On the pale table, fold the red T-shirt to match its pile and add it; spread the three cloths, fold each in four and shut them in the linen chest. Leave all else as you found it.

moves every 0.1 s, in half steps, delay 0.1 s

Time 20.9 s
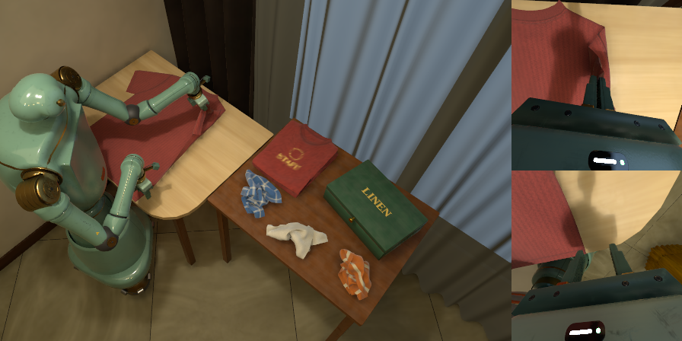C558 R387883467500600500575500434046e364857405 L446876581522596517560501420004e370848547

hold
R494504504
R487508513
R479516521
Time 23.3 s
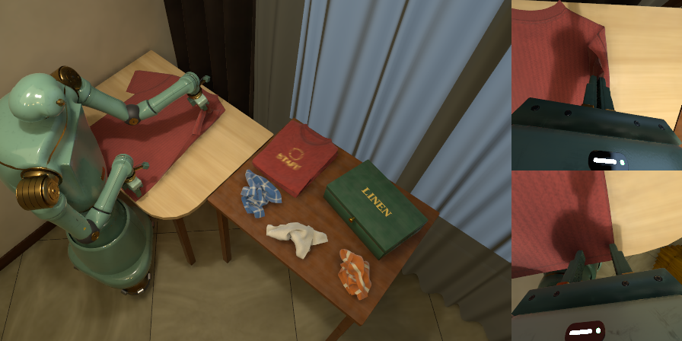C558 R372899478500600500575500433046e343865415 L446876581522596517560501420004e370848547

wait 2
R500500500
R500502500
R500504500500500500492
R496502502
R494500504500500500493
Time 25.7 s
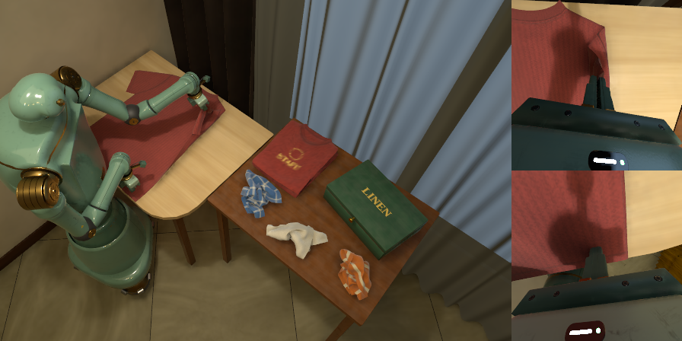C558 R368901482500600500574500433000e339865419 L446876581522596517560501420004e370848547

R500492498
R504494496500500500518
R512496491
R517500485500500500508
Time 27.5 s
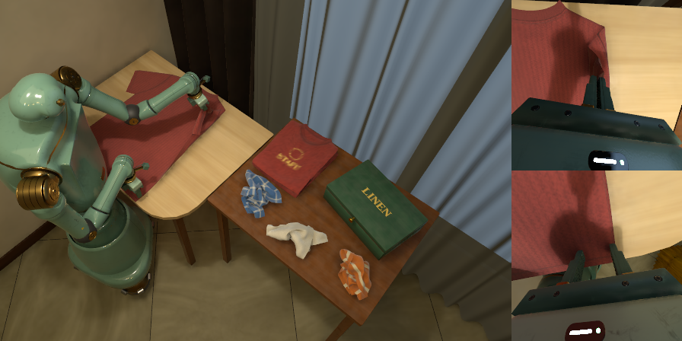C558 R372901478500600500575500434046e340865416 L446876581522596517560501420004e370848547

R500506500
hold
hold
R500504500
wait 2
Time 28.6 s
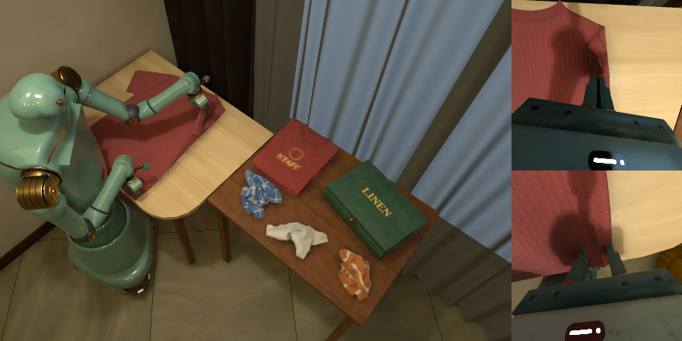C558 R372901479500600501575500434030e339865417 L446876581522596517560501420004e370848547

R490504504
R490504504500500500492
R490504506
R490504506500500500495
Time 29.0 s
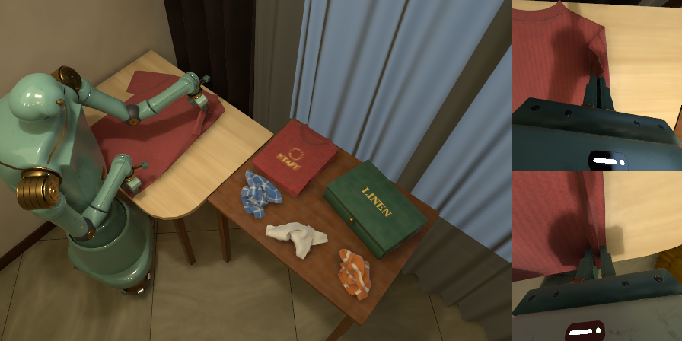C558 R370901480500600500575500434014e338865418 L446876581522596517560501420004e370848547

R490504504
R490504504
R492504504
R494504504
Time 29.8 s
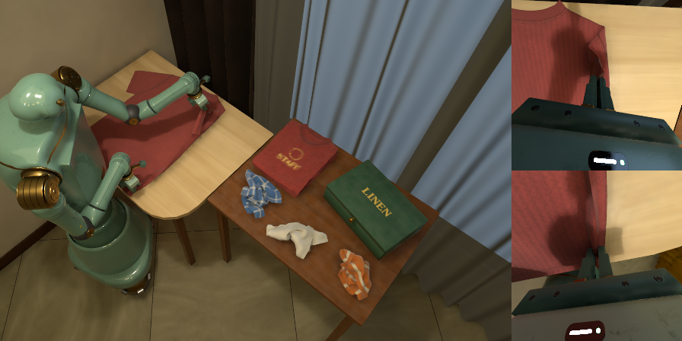C558 R369901482501600500575500434008e337865419 L446876581522596517560501420004e370848547

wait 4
L498498500
R498498498 L496494504
R498482500498500502500 L485484515
R498466500498500502495 L475476525498500500500
R498462502 L469478527
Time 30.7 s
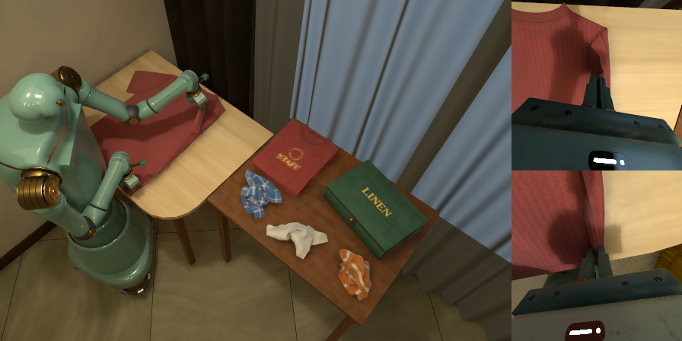C558 R368897482500600499575500434008e341865419 L443873584522596516559500420004e369848547

R498470500 L471486525
R500480500 L475492521
R500490500 L483496515
R498494500 L490498508
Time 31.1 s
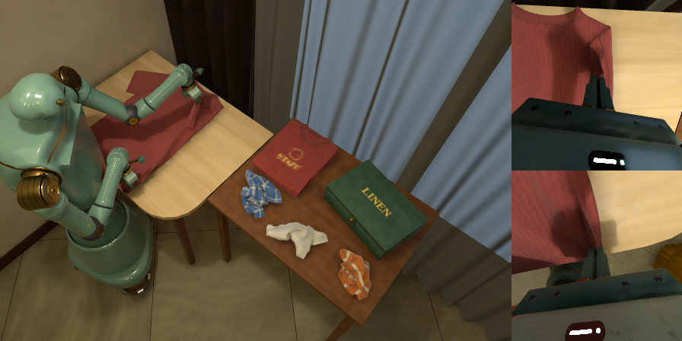C558 R368893482500600499575500434003e347864418 L438871589522596516559500420004e368849547

R498498500
hold
hold
hold
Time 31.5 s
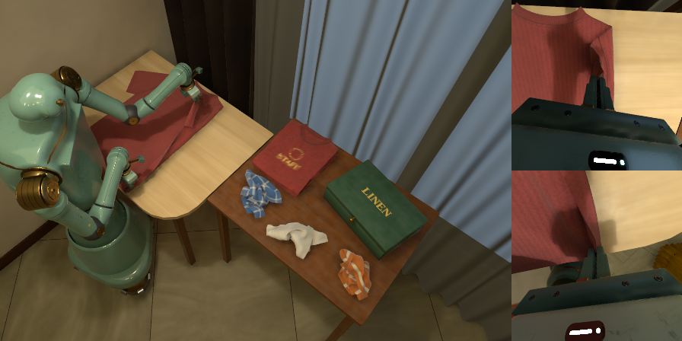C558 R368893482500600499575500434003e347864418 L437871589522596516560500420004e368849548

B497503500
B491509500
B485516500
B479522500
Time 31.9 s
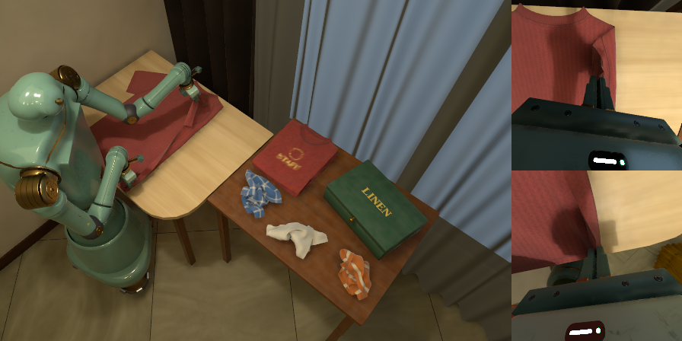C558 R365893485499600499575500434003e344864422 L434871592522596516560500420004e364849551

B474526500
B474526500
B476524500
B481520500
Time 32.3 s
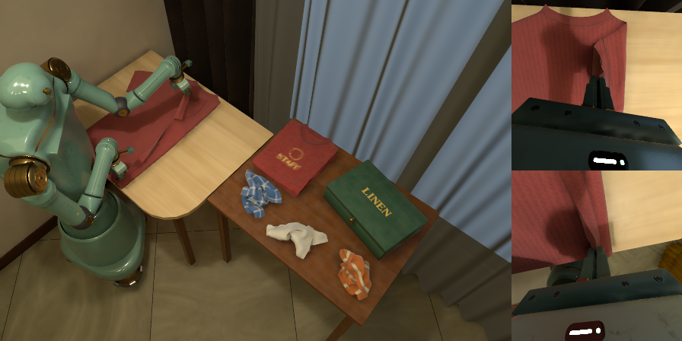C558 R353893496500600499575500434003e332864432 L422871603522596516560500420004e353849561

B488512500
hold
hold
hold
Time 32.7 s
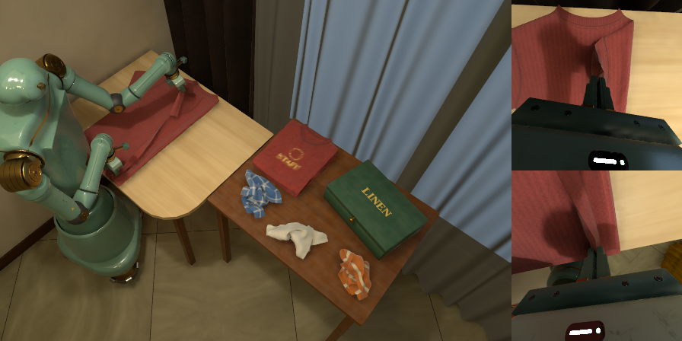C558 R350893498500600499575500434003e329864434 L419871605522596516560500420004e349849564

hold
hold
hold
hold
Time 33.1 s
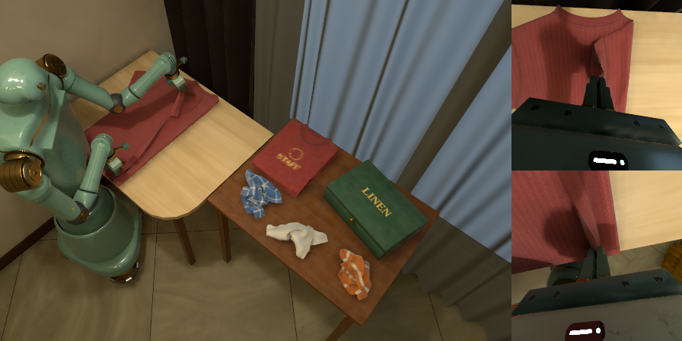C558 R350893498500600499575500434003e329864434 L419871606522596516560500420004e349849564

hold
hold
hold
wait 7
L506490494
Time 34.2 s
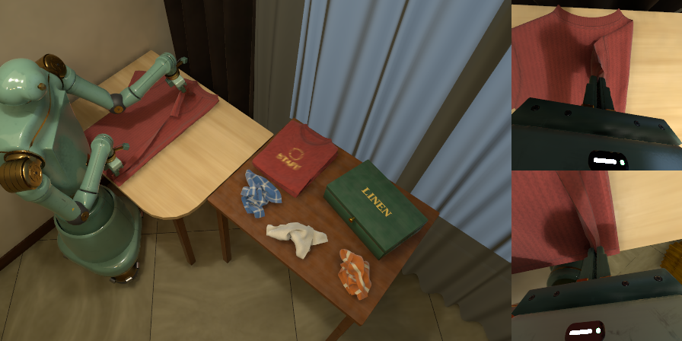C558 R350893498500600499575500434003e329864434 L419871606522596516560500420004e349849564

L515478487
L525466477
L533458468
L538456464
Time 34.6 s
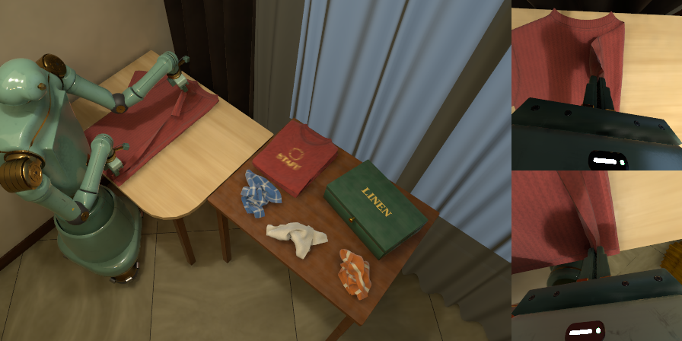C558 R350893498500600499575500434003e329864434 L423866602522596516560500420004e353847562

L540462464
L542472464
L544478462
L544482460
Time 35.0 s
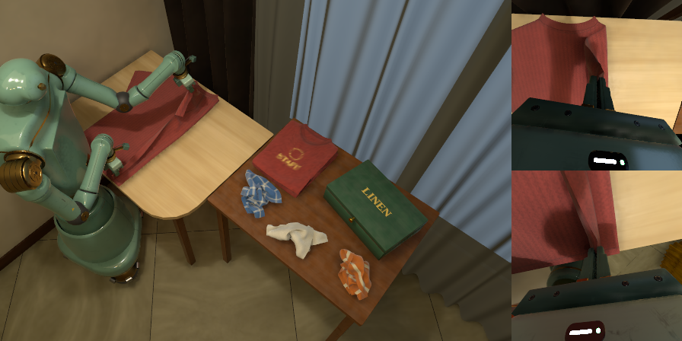C558 R350893498500600499575500434003e329864434 L432859594522596516560500420004e361840558

L546484458
L546488456
L546492458
L538494466
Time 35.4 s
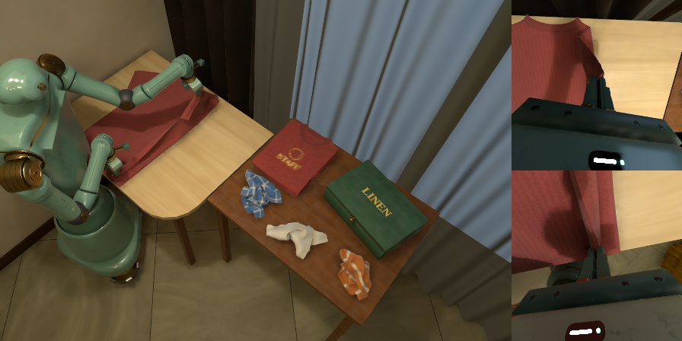C558 R350893498500600499575500434003e329864434 L442856585521596516560500420004e366833556

L527496477
L513498487
hold
hold
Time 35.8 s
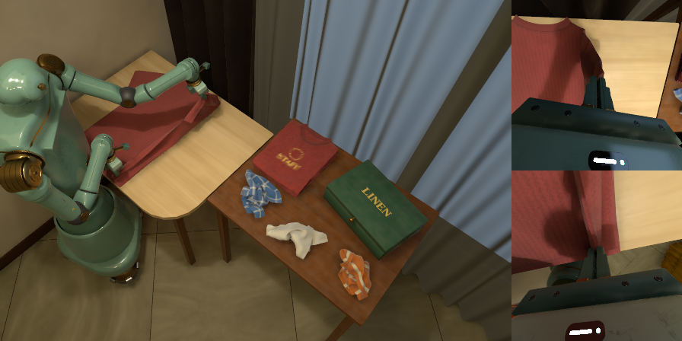C558 R350893498500600499575500434003e329864434 L447856581522596516560500420004e369829555

hold
hold
hold
L498498500
hold
L498498500
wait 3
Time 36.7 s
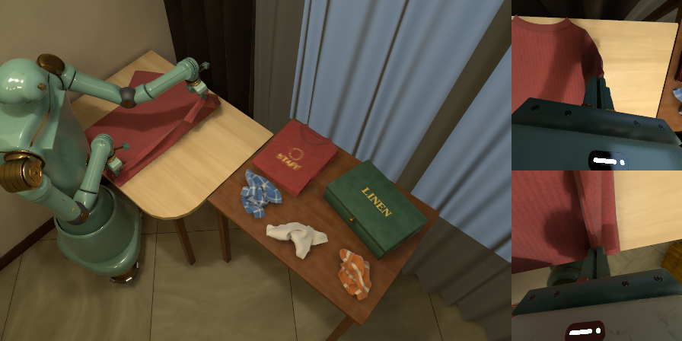C558 R350893498500600499575500434003e329864434 L447856581522596516560500420004e369829555

L494508504
L490518508
L483530515e481526515
L475534521502502500500
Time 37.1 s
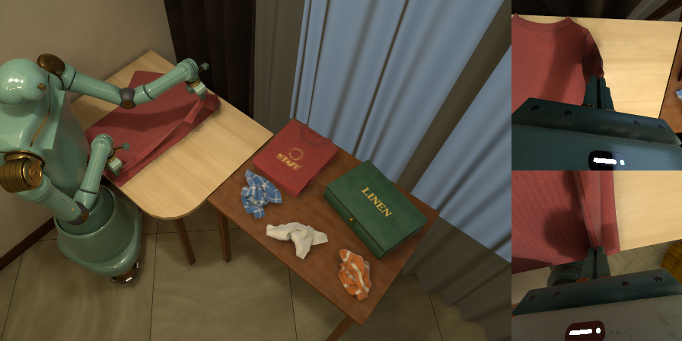C558 R350893498500600499575500434003e329864434 L445858582522596516560500420004e368831555

L467536530
R498502500 L465530532500500500500
L461530532
R500502502502500500500 L461528532
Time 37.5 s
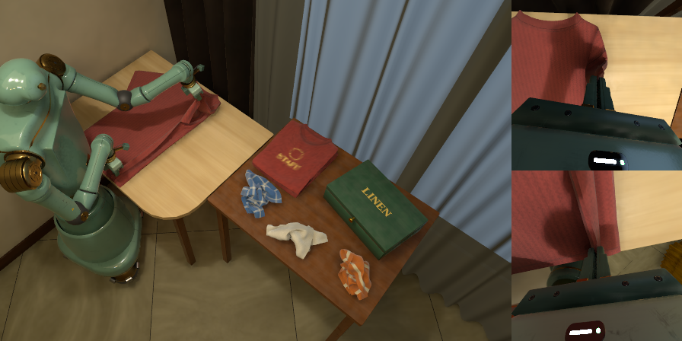C558 R350893498499600499575500434003e329864435 L439866588522596517559500419004e362838559

R500502502 L465530532494496498500
R498504500 L467532530490492496500
R498506500 L467534528488490495500
R498506500 L467536526486490493500
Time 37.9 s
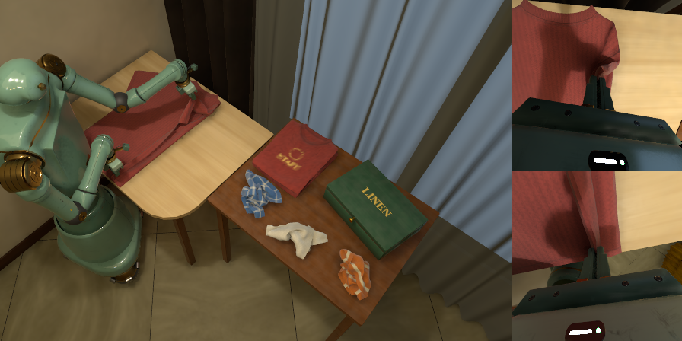C558 R350894499499600500575500434003e326864435 L431873595524596513562495422004e356844561

R498506500 L469536525486492493500
R498506500 L471536525486492495500
R498506502 L471534525486492493500
R498504502 L469534527488492493500
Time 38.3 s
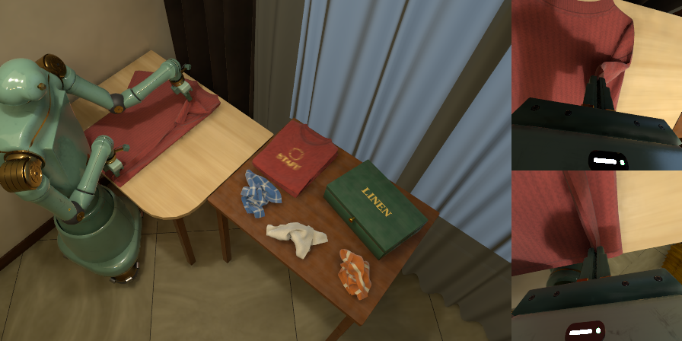C558 R349896499499600500575500434003e324865436 L424882601529596503567482427003e348850565

R496504502 L469534527488492491500
R498504500 L469534525486494491500
R498506500 L469534525486496491500e463516522
R496506502 L469534527486496491500
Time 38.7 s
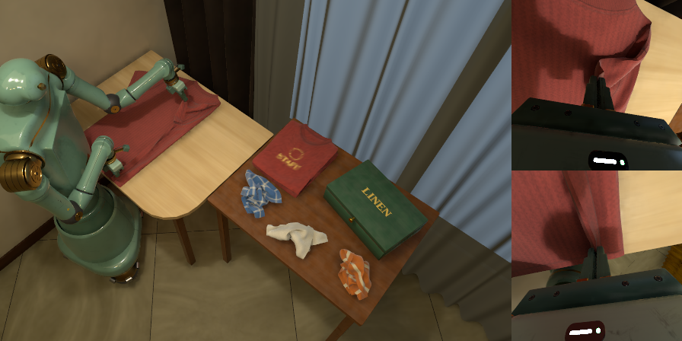C558 R349897499500600500575500434003e322865436 L418888606534594496568472432003e343853567

R496506504 L469534527485494489500
R496504502 L471532525487494489500
R496504500 L477526519490496492500
L483516513492498496500
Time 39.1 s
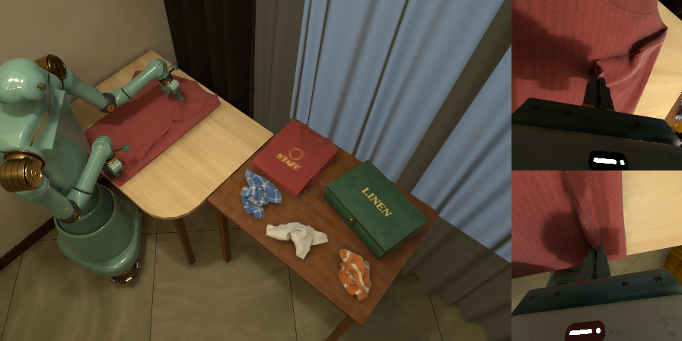C558 R348898500500600500575500434003e320865437 L412896612542590487568460439003e334856572

L490508506
R500500500
hold
hold
Re512500495
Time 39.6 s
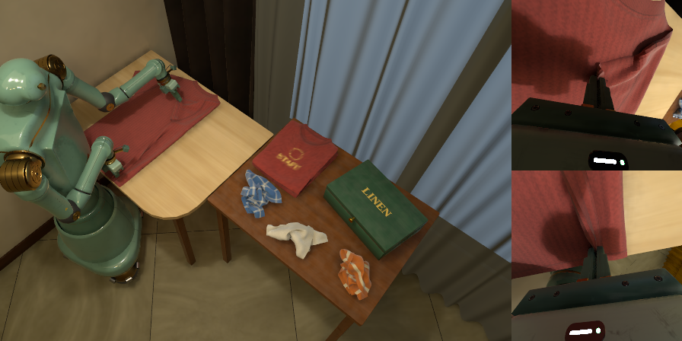C558 R348898500500600500575500434003e320865437 L410897613542590486568458440003e334856572

Re524498489
R500500500e531496487
R498500502500504500500e520498493 L498500500500500498500
R496500502500510500500e502500500 L496500500
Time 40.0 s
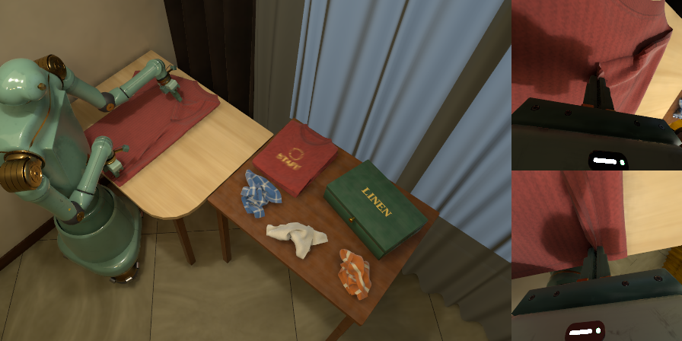C558 R348898500500600500575500434003e324865435 L410897613542590486568458439003e334856572

R494500504500518500500 L492498502
R494498506500524500500 L488498505
R494500504500520500500e496500504 L490500504
R496500502e518498493
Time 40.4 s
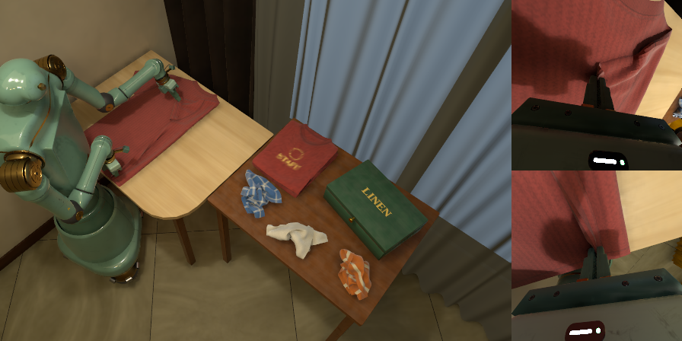C558 R347898501500600500564500423003e323865436 L409897614543589486568458440003e332857572

R500500500500502500510e528496489 L500500500500500500510
R498498502500502500506 L496498502500500500506
R494498504500504500500 L492496504
R494498504
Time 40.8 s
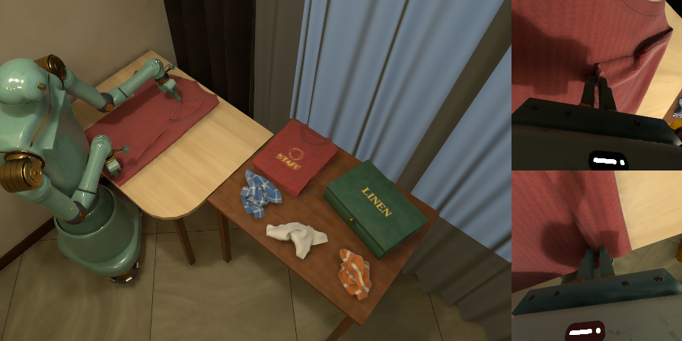C558 R347898501500600500562499422009e326864435 L408897615543589486568458440009e332857573

Re516498495
R498500500500500500511e526496491 L500500500500500500511
R498498502 L496498504
R494496504500500500504 L492494506500500500504
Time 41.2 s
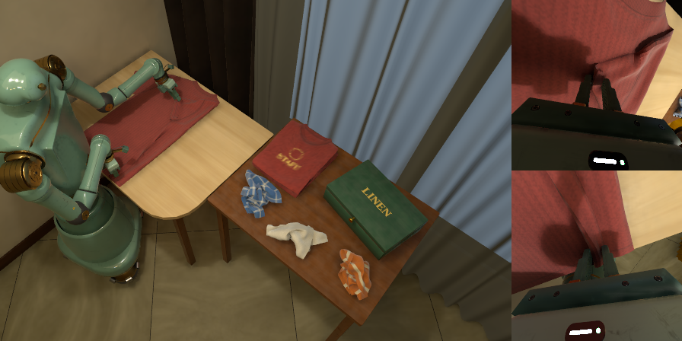C558 R346898502501600500562499421020e329864435 L407897615543589486568458440020e332857573

R494496504 L492494506
R496498502 L494494506
L494496504
R498498500 L496496502
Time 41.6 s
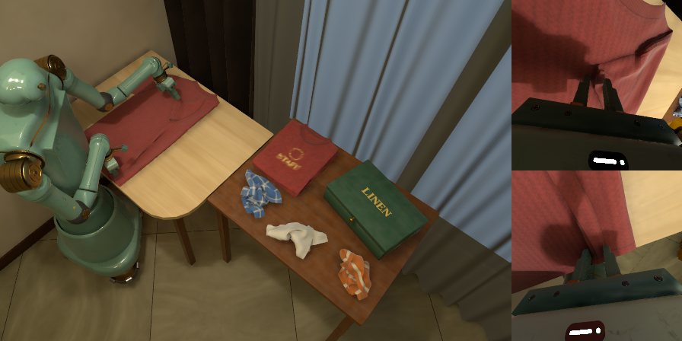C558 R345898502501600500562499421024e329863435 L406896616543589486568458440024e331857573

hold
hold
hold
R500500500 B497503500
B491509500
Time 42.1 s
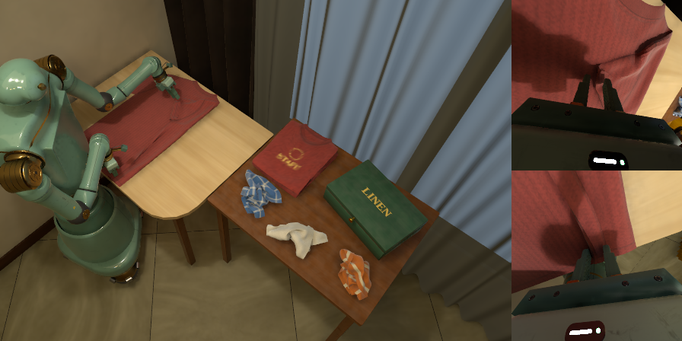C558 R345897503501600500562499421024e330863435 L406896616543589486568458440024e331857573

B485514500
B483516500
B486514500
B493508500
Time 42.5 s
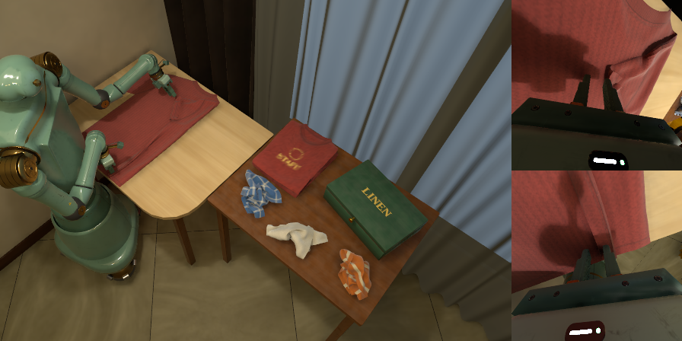C558 R339897508501600500562499421024e324863440 L400896621543589486568458440024e325857578

hold
hold
hold
hold
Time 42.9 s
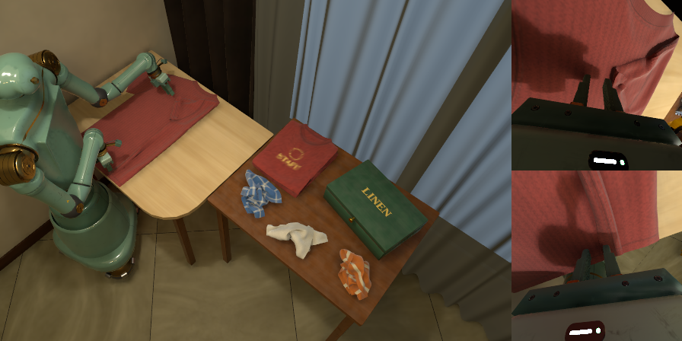C558 R338897509500600500562499421024e322863442 L398896623543589486568458439024e324857580

hold
hold
hold
R500490500e492494502 L500490500e494492506
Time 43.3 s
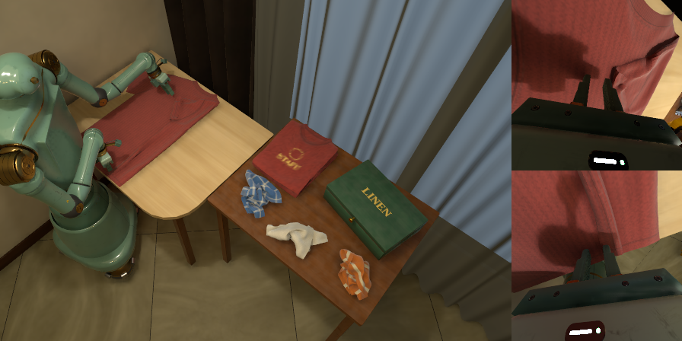C558 R338897509500600500562499421024e322863442 L398896623543589486568458440024e324857580

R500476500e486478505 L500474500e487476513
R500460500e480464505 L498458500e483460517
R498450500e480458507 L498448500e481452519
R498448500e482458507 L498446500e483452519
